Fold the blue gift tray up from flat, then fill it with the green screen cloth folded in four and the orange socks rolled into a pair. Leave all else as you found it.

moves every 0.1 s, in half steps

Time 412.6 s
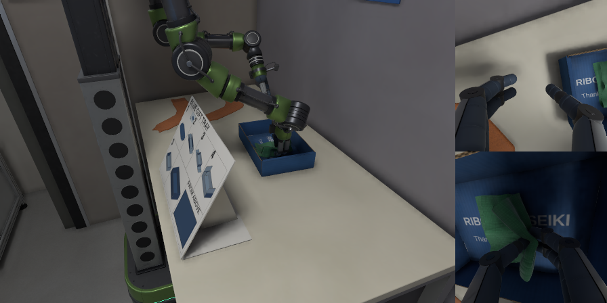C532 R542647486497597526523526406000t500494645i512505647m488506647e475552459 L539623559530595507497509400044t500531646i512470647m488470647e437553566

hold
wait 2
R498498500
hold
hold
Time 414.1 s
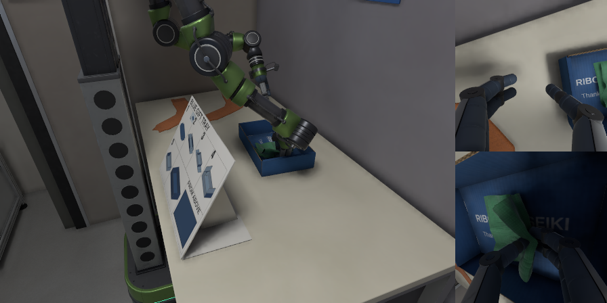C532 R543649485492588546522547414000t500494645i512505647m488506647e487549455 L539623559530595507497509400044t500531646i512470647m488470647e437553566

hold
hold
hold
hold
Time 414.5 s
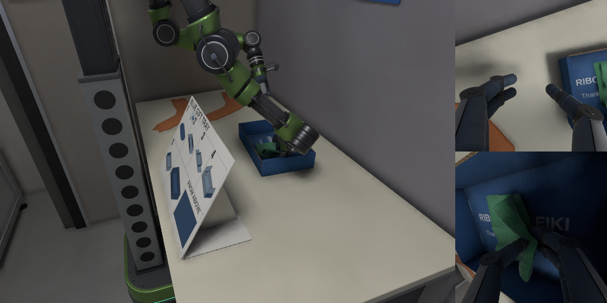C532 R543649484491587549521550416000t500494645i512505647m488506647e492547453 L539623559530595507497509400044t500531646i512470647m488470647e437553566

hold
R498496500m500487494
R498496498t500509495i500494496m500494496
R498494498498500498500t500494499i500507499m500507499
R498492498496500497500t500484500i500516500m500515500
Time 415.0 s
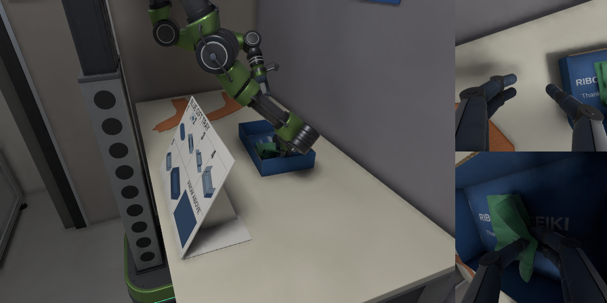C532 R543648484491587549521550416000t500493644i512507646m488507646e492547453 L539623559530595507497509400044t500531646i512470647m488470647e437553566

R498492498493500496500t500481501i500518500m500517500
R498492498490500498500t500486501i500513501m500512501
R499490496486500497500t500494500i500506500
R499490496484500497500t500499500
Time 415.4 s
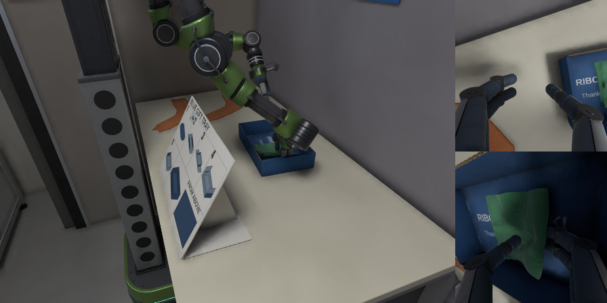C532 R543647483492589545522546414030t500476645i512523647m488523646e487549454 L539623559530595507497509400044t500531646i512470647m488470647e437553566

R499486496480500496500
R499482496479500494500
R499476496477502493500
R498470498475502493500
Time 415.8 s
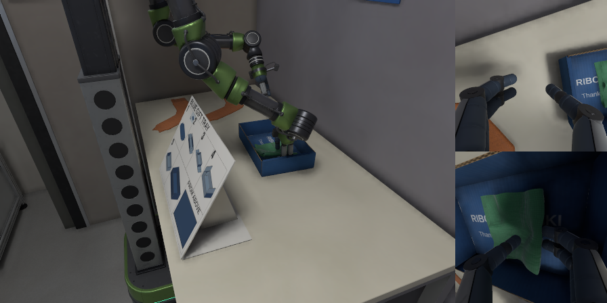C532 R543646483494593536523537410030t500476645i512523646m488523647e479551456 L539623559530595507497509400044t500531646i512470647m488470647e437553566

R498460500475502493500
R498452502475502493500
R497444504477500493500
R497440505478500496500
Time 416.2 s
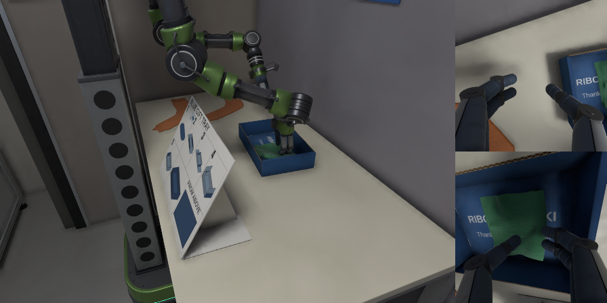C532 R543639482498598522523522405030t500476645i512523646m488523647e469553459 L539623559530595507497509400044t500531646i512470647m488470647e437553566

R496440509482500496500
R496446511486500497500
R496462509
R497478505
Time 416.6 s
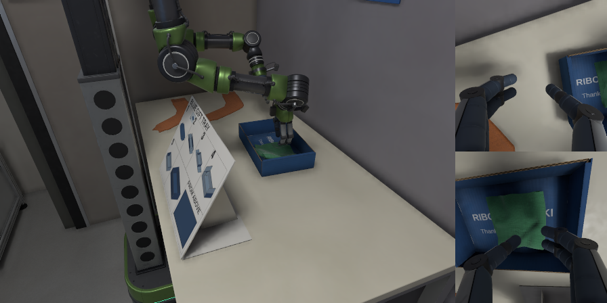C532 R543631483500599514524513404030t500476645i512523646m488523647e464554459 L539623559530595507497509400044t500531646i512470647m488470647e437553566

R498490502498500500500
hold
hold
hold
B498502500
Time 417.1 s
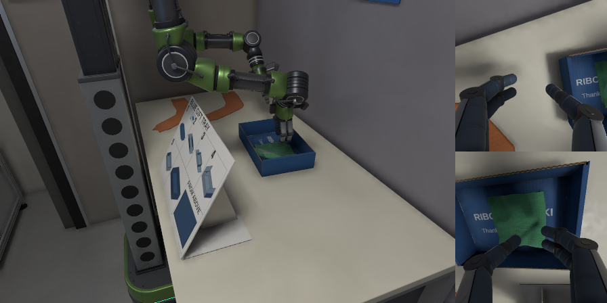C532 R543630484500599513524512404030t500476645i512523646m488523647e464554459 L539623559530595507497509400044t500531646i512470647m488470647e437553566

B491509500
B481518501
B471528501
B463536501
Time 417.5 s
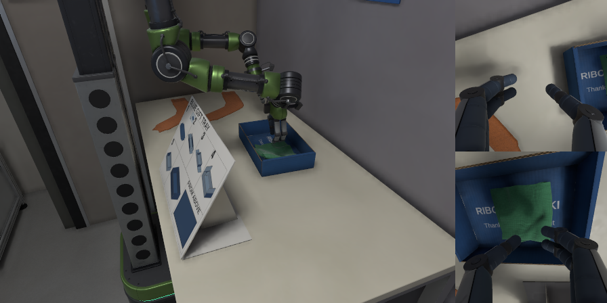C532 R536630487499599513524513404030t500476645i512523646m488523647e455554464 L532623563530595508497509400044t500531646i512470647m488470647e428553570

B457542501
B453545502
B453545502
B455543502
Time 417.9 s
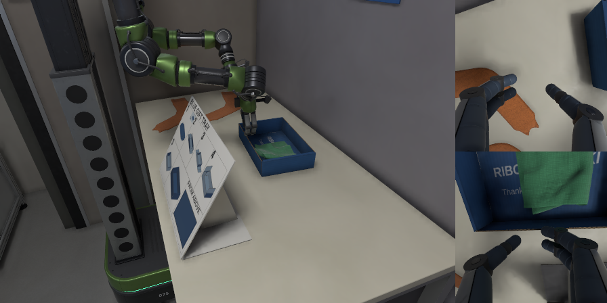C532 R514629499500599513524512404030t500476645i512523646m488523647e432554475 L509623574530595508497509400044t500531646i512470647m488470647e405553582

B460539501
B466532501
B475524501
B485515501
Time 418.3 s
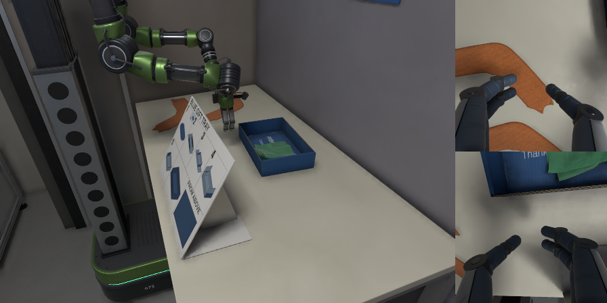C532 R493629510500599512525512404030t500476645i512523646m488523647e415554484 L488623585530595507498509400044t500531646i512470647m488470647e388553590

R503502497
hold
hold
hold
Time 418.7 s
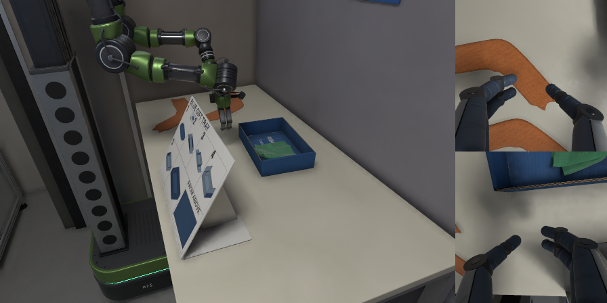C532 R492630510500599513524512404030t500476645i512523646m488523647e413554485 L487623586530595508498509400044t500531646i512470647m488470647e386553592

hold
hold
hold
hold
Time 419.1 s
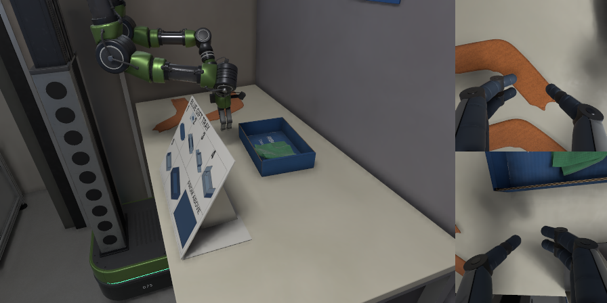C532 R492629510500599513525512404030t500476645i512523646m488523647e413554485 L487623586530595508498509400044t500531646i512470647m488470647e385553591

hold
hold
hold
hold
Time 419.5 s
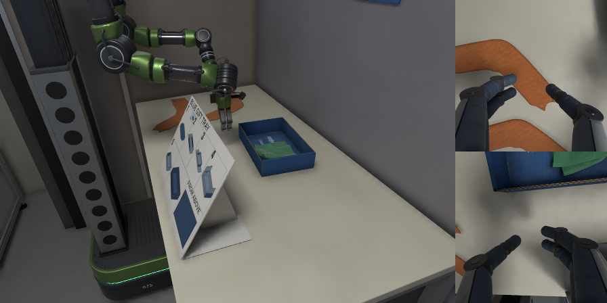C532 R492630510500599513525512404030t500476645i512523646m488523647e413554485 L487623586530595508498509400044t500531646i512470647m488470647e386553592

hold
R495496505t500498500i500502500m500502500 L497498505502504500500t500498500i500503500m500502500
R496496509498498500500t500495500i500505500m500505500 L498498510504510501500t500497499i500503499
R493494521498496500500 L502498519508522502500t500492498i500507498m500506499
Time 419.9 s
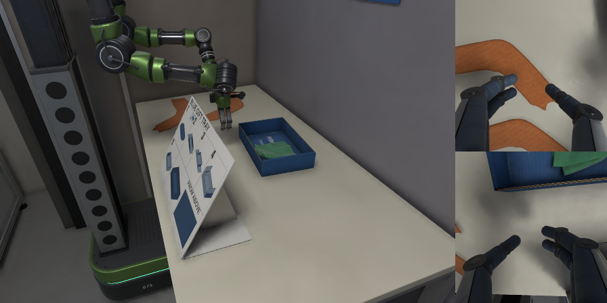C532 R492629511500599513525512404032t500475645i512524646m488524647e413554485 L487623586530595508497509400043t500530646i512471647m488471647e386553592

R492494529496492499500i500503500 L502498529512532501500t500497499i500503499m500502499
R488492538496490499500 L503496535514540501500t500494499i500505499m500505499
R487490542496490499500 L502496539516544501500t500502501i500498501m500499501
R484488544496490499500 L501496541516546501500
